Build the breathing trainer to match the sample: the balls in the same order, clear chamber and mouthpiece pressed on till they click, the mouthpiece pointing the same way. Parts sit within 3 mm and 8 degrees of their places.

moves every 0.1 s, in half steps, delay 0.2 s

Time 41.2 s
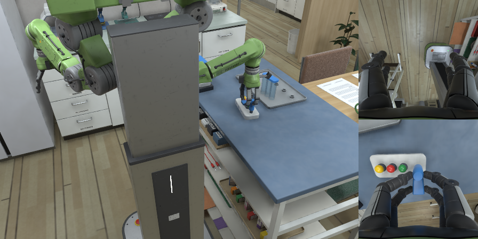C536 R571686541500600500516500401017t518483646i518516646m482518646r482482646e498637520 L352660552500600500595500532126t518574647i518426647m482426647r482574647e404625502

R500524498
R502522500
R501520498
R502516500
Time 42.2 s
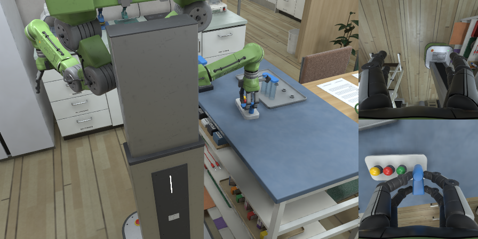C536 R570689541501600500516500401017t518483645i518517646m482518646r482481646e497639520 L352660552500600500595500532126t518574647i518426647m482426647r482574647e404625502

R501500498t500499500i500501500m500501500r500499500
Rt500499500i500501500m500501500r500499500
Rt500498500i500502500m500502500r500498500
Rt500493500i500508500m500506500r500494500
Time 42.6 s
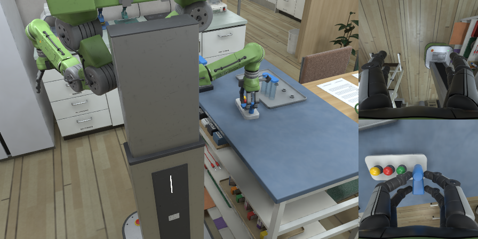C536 R570689541500600500516500401023t518480646i518519646m482521647r482478646e497638520 L352660552500600500595500532126t518574647i518426647m482426647r482574647e404625502

Rt500493500
Rt500496500i500505500r500497500
Rm500501500
R502488500t500494500i500506500m500506500r500494500
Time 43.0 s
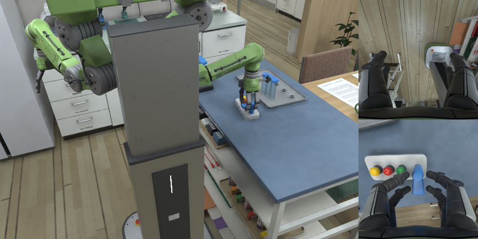C536 R570689541500600500516500401036t518474646i518526646m482526647r482474646e497638520 L352660552500600500595500532126t518574647i518426647m482426647r482574647e404625502

R502470500
R509446510500510500500
R521426528500524500500
R539424550500542500500
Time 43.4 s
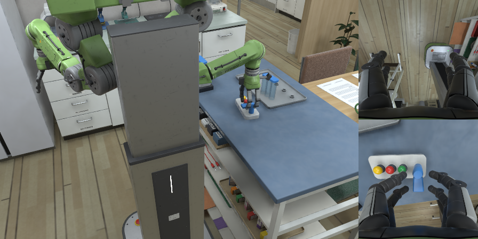C536 R571683542501600500514500401047t518468646i518531647m482531647r482468647e499636520 L352660552500600500595500532126t518574647i518426647m482426647r482574647e404625502

R559436572500560502500
R571452588500572502500
R577466595502578500500
R577480597502582500500e596488557
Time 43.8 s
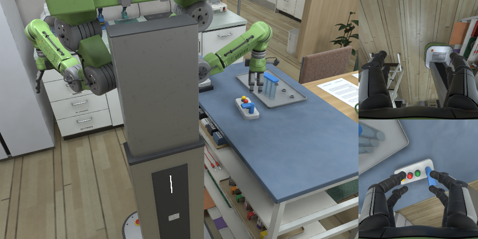C536 R582669556500600499473499404048t518468646i518532647m482532647r482468646e516631526 L352660552500600500595500532126t518574647i518426647m482426647r482574647e404625502

R575490597502582500500e591482560
R568496586501574498500e578484557
R557502573501562498500e561490549
R541506552503546497500e541492535
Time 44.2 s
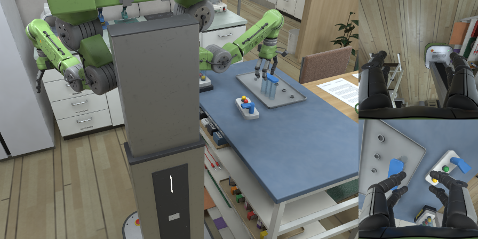C536 R598667576499600499425498434048t518468646i518532647m482532647r482468646e536627539 L353660552500600500595500532126t518574647i518426647m482426647r482574647e404625502

R526506531503530497500
R514506515503516497500
R505508505501508498500
R502506500
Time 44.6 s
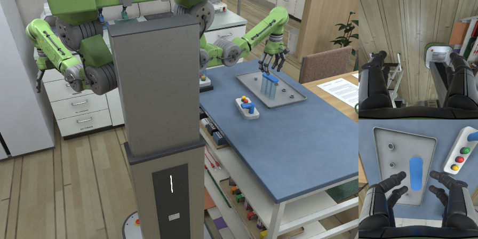C536 R605668585499600499411499455048t518468646i518532647m482532647r482468646e543626545 L353660552500600500595500532126t518574647i518426647m482426647r482574647e404625502

hold
R500498498502500500500
hold
hold
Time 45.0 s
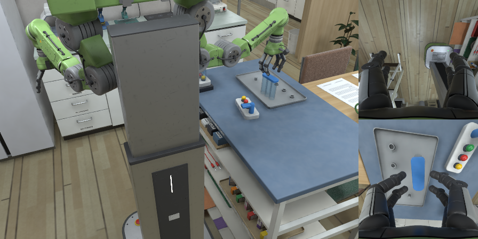C536 R605669585500600500410500456048t518468646i518532647m482532647r482468646e543627545 L353660552500600500595500532126t518574647i518426647m482426647r482574647e404625502

R500506498
R500516498m500499500
R500524498t500504500i500495500m500495500r500505500
R499526496
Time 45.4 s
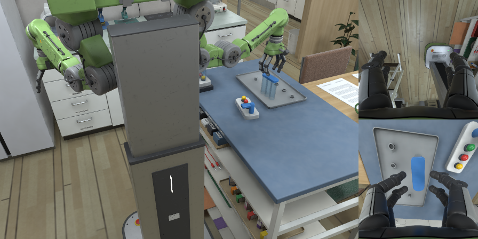C536 R605671585500600500410500456048t518468646i518532647m482532647r482468647e543628545 L352660552500600500595500532126t518574647i518426647m482426647r482574647e404625502

R499526496t500504500i500495500m500495500r500505500
R498524499t500504500i500495500m500495500r500505500
R498516499t500504500i500495500m500495500r500505500
R500506498t500504500i500495500m500495500r500505500
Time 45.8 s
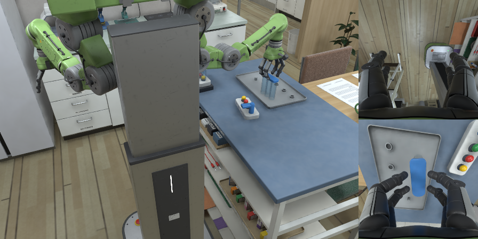C536 R605677585500600500410500456036t518474646i518525647m482525647r482474647e542631544 L353660552500600500595500532126t518574647i518426647m482426647r482574647e404625502

Rt500504500i500495500m500495500r500505500
Rt500501501i500501500m500500499r500499500
Rt500502499i500495498m500495498r500505498
Rt500505498i500491497m500491497r500509497
R500500498
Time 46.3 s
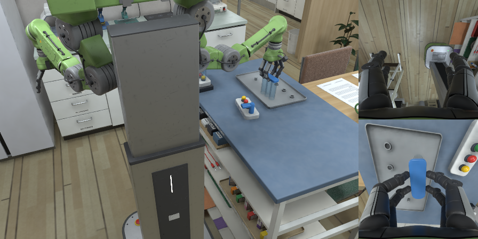C536 R605677585500600500410500456031t518476646i518523646m482523646r482476646e542632544 L352660552500600500595500532126t518574647i518426647m482426647r482574647e404625502

R500502498
hold
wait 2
R500496498
R499478496500506500500
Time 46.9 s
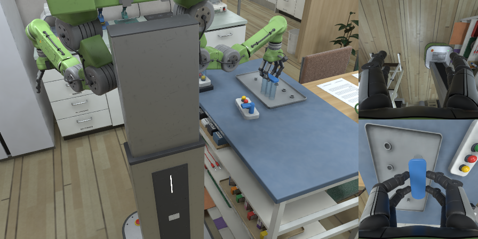C536 R605677585500600500410500456030t518476646i518522646m482523646r482477646e542632544 L352660552500600500595500532126t518574647i518426647m482426647r482574647e404625502

R497458495500516500500
R491448490500540500500
R484450485500566500500e490474492
R479460482500584500500
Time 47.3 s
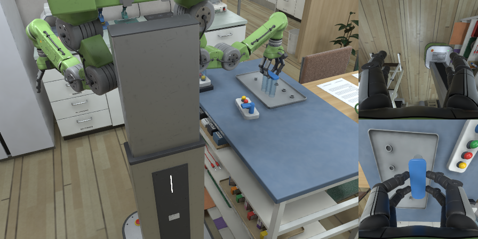C536 R604669584500600500403500476030t518476646i518522646m482523646r482477646e542629544 L353660552500600500595500532126t518574647i518426647m482426647r482574647e404625502

R479470480500590500500
R479480480500592502500
R479482480500592502500
R479486480500592502500
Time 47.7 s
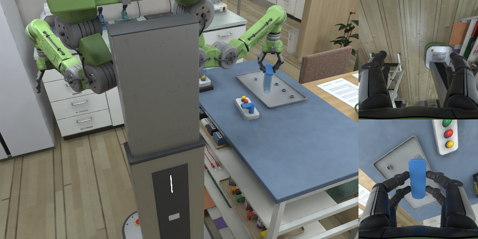C536 R599663581501600500409500541030t518476646i518522646m482523646r482477646e539628542 L352660552500600500595500532126t518574647i518426647m482426647r482574647e404625502

R479488480500590502500
R476490479500590502500
R476492477498590500500
R476494477498592500500
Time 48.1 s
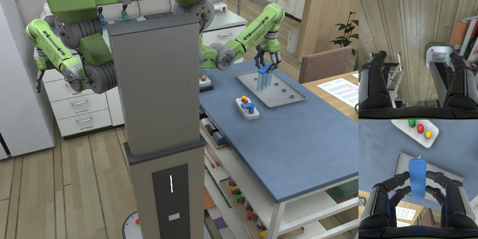C536 R595661577500600501454500589030t518476646i518522646m482523646r482477646e534627539 L353660552500600500595500532126t518574647i518426647m482426647r482574647e404625502

R474496478500592502500
R474496478500592502500
R474498478500592500500
R473500476500590500500
